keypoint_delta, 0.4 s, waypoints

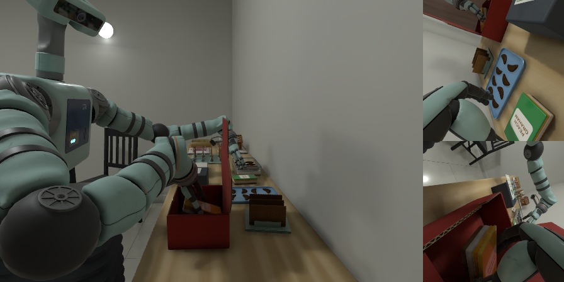R -32 269 638, 41 91 7, -5 -6 100, 52, tips 13 7 105, 18 71 106, 3 72 105. L 119 267 1070, 43 90 -3, -7 6 100, 81, tips 13 10 103, 18 -89 104, 3 -89 105. Base. Camera 347, 0 15 99, 100 1 0

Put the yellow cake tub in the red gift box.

R499538501500500514501501484t500512499i500494499m500495499 L500500500 B500500500
